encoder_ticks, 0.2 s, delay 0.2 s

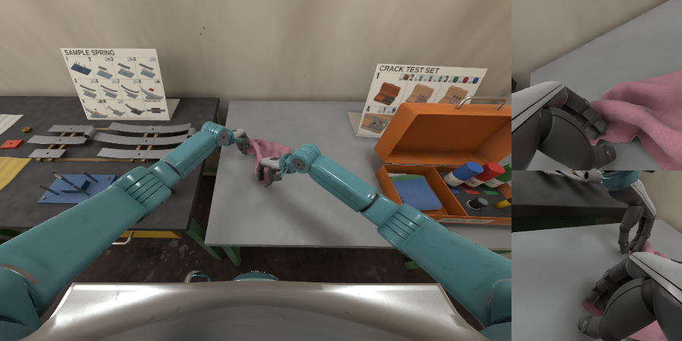R joints 40 22 -53 89 45 -58 22, 477 -29 840, -21 23 -95, 86 51 -7, 20, tips 15 29 124, 21 64 125, 4 65 126. L joints 55 6 -49 46 40 -41 29, 643 43 839, -3 -34 -94, -100 10 -1, 20, tips 15 -29 124, 21 -64 126, 4 -65 126. Torso joints 352. Base. Head 0 54. Camera 125 0 1398, 58 0 -81, 0 -100 0
2505,2296,1449,3057,2564,1384,2295,20,15,29,124,21,64,125,4,65,126,2679,2112,1485,2570,2504,1576,2380,20,15,-29,124,21,-64,126,4,-65,126,352,0,0,2048,2049,2666

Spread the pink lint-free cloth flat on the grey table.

2501,2303,1445,3064,2575,1386,2279,20,14,29,124,21,64,126,4,65,126,2678,2114,1487,2565,2518,1576,2363,20,15,-29,124,21,-64,125,4,-64,126,352,0,0,2048,2049,2666
